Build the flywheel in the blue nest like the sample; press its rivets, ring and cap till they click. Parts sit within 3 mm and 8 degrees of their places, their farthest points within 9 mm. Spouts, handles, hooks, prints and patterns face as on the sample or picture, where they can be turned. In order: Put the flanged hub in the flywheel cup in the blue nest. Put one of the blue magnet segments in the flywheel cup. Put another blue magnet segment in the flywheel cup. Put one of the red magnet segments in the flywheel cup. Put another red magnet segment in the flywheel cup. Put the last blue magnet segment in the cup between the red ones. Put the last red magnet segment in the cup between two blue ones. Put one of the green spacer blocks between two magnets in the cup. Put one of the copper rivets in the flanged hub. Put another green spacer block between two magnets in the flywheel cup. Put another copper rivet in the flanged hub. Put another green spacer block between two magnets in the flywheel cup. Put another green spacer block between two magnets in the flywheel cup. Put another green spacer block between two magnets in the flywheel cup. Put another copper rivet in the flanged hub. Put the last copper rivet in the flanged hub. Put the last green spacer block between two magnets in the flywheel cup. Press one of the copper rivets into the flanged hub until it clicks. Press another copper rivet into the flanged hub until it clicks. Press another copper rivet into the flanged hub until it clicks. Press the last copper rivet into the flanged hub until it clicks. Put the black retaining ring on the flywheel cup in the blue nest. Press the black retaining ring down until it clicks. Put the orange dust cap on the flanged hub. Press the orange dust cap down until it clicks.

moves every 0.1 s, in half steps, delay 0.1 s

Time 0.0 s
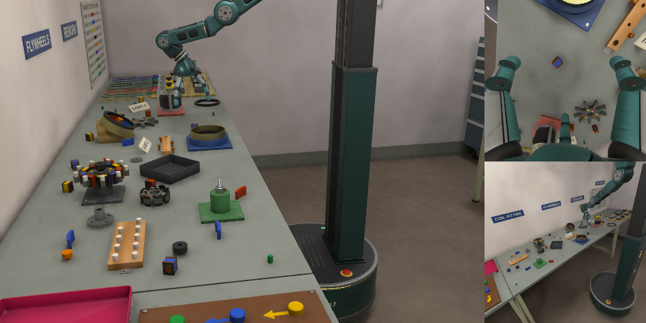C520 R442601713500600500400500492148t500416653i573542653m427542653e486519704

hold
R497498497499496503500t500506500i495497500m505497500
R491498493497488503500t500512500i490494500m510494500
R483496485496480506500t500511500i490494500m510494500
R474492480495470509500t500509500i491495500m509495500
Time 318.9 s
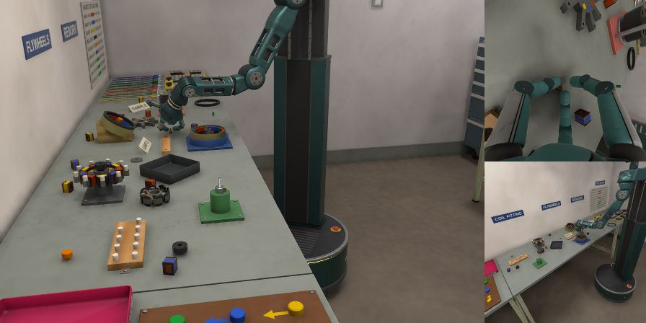C520 R423629709482568571575463555019t500482652i515509652m484509653e507580706

hold
Rm501500500
Rt500505500i496498500m505497500
hold
Rt500505500i496498500m505497500
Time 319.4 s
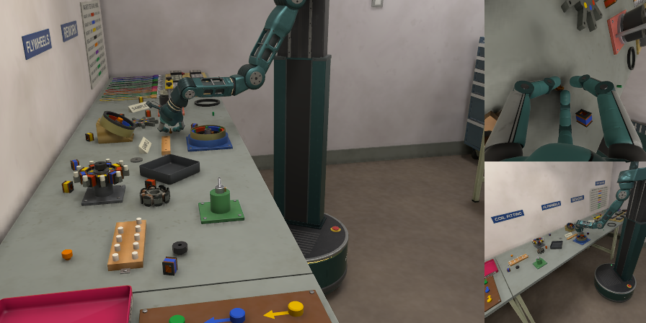C520 R423630709482568571575463555017t500483652i515509652m485508653e507580706

Rt500501500i498499499m502499499
Rt500504498i494497497m506496497
Rt500508496i490494495m510494494
Rt500509496i490494495m511494494
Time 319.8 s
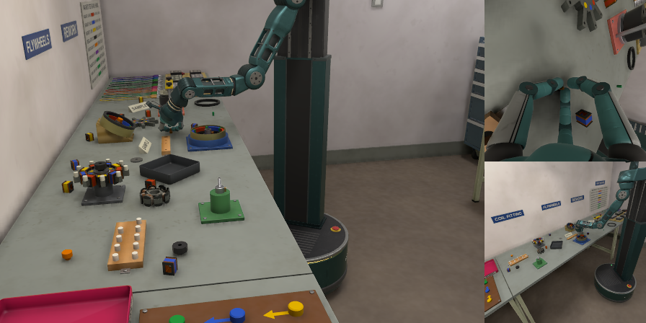C520 R423630709482568571575463555007t500488652i510506651m490506652e507580706

hold
Rt500507497i496498498
Rt500505497i499499499m507496496
Rt500504498i501500500m506497497
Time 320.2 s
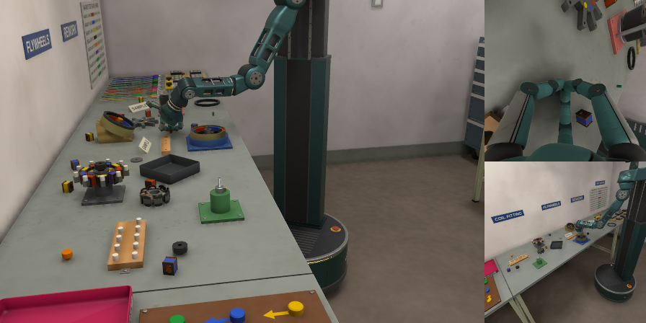C520 R423630709482568571575463555000t500490651i504502649m492505651e507580706

hold
hold
R500496500496500500500m505496497
R499492503488500498500t500502499i501501501m503498499
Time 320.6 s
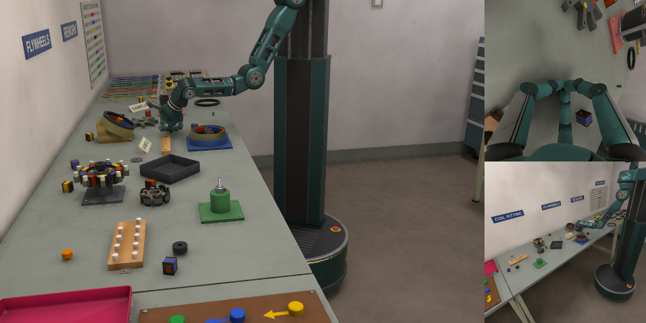C520 R423630709482568571575463555001t500489652i505503649m492505651e507580706

R497490508478500494500
R495492513470500491500
R494494518466500491500t500503499m504497498
R494496518466500491500
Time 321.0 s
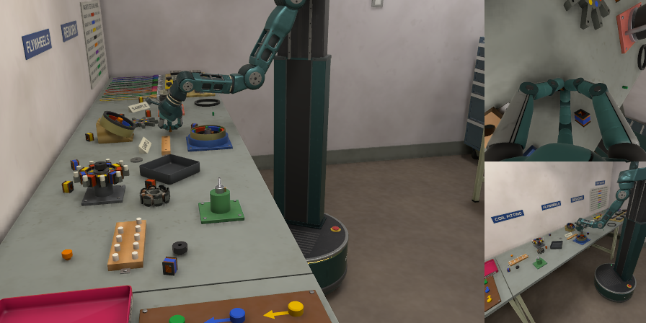C520 R423629710484578561574468560003t500489652i506504650m491505652e507580709

R494496518464500491500
R494498516464500491500
R496500517463500490500
R494500516465500489500
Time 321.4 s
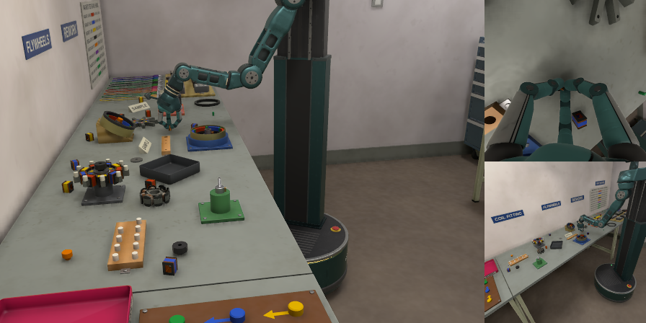C520 R422629713490591539572480567003t500489652i506504650m491505652e505580716

R494502516465500489500
R494504516464500491500
R494506518463500490500
R494508518463500490500
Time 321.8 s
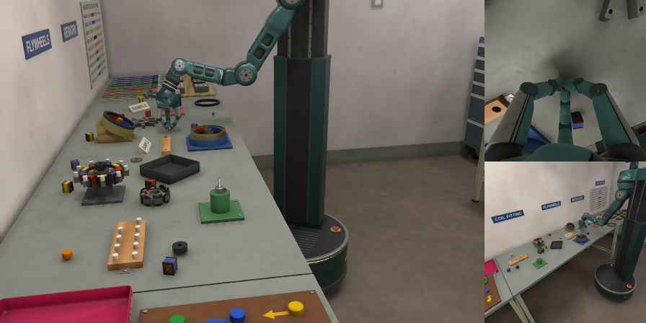C520 R421629716496599514571492570003t500489652i506504650m491505652e501578722

R494508516464500491500
R497512514466500491500
R496510510470500491500
R497508508475500493500
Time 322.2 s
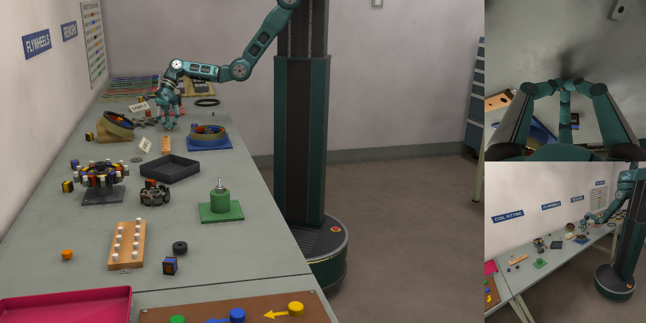C520 R420631718503599489571506571003t500489652i506504650m491505652e496575730

R500504504486500497500
R501502502
hold
hold
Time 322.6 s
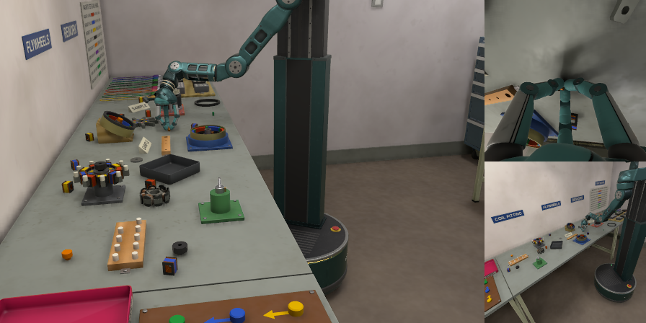C520 R420632719506597477571512570003t500489652i506504650m491505652e493573733

hold
Rt500501500m502499499
Rt500499500m499500500
Ri501501500
